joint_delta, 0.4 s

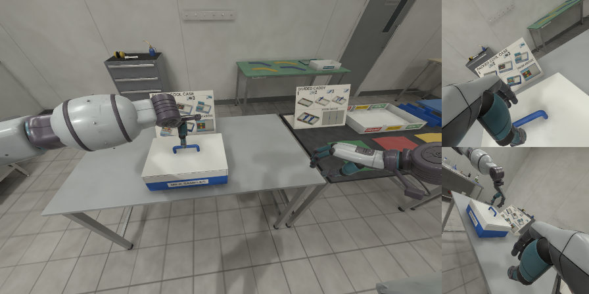R joints 70 110 -79 129 -40 16 116, 456 -425 242, 27 22 -94, 74 57 35, 26, tips 21 35 154, 30 81 154, 6 81 154. L joints 99 43 -91 112 46 -78 79, 718 99 223, 2 0 -100, -100 -8 -2, 63, tips 21 -14 153, 30 -98 155, 5 -99 155. Torso joints 526. Base. Head -7 44. Camera 162 -11 685, 71 -9 -69, -12 -99 0

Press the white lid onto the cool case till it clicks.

R499500500500499499501501t500500500i500500500m500501500 L521601511559542523427497t500497500i500500500m500500500 B500500500 E500500
